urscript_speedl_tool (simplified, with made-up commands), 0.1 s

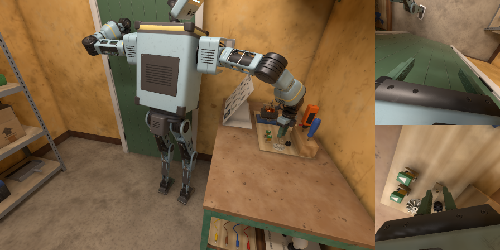R 555 560 827, 0 100 1, 86 0 51, 26. L -463 234 1483, 0 100 1, -98 0 19, 110. Base. Camera 602, 1 52 85, 100 -1 0

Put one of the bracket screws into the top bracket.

right: speedl(in_tool([0.007, 0.001, 0.023, 0.00, 0.00, 0.00]), a=5)
right: rq_move(194)
left: speedl(in_tool([0.000, 0.000, 0.000, 0.00, 0.00, 0.00]), a=5)
left: rq_move(0)
set_base([0.000, 0.000, 0.00])
